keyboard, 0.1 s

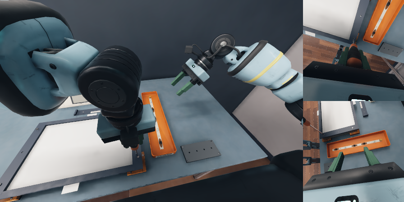R 113 276 364, -64 76 -11, -18 -1 98, 62. L -52 286 124, -1 100 1, 97 1 26, 29. Base. Head -10 45. Camera 490, 0 70 71, 100 0 0

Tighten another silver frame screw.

L> d1 q13 x29
